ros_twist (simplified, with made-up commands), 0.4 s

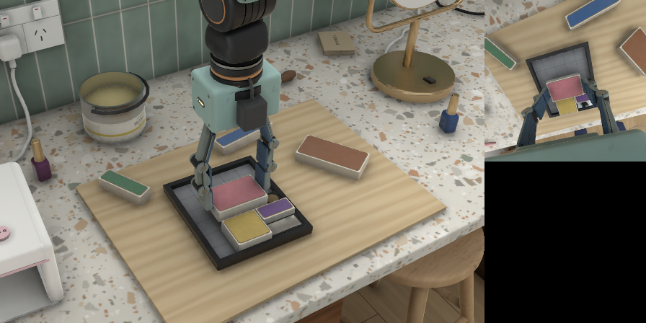R 500 213 59, 0 0 -100, 22 -98 0, 76. Camera -165 407 682, 73 -22 -64, -28 -96 2

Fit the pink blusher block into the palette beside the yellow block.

twist: {linear: {x: -0.004, y: -0.003, z: -0.025}, angular: {x: 0.00, y: 0.00, z: 0.00}}
gripper: {position: 0.070}
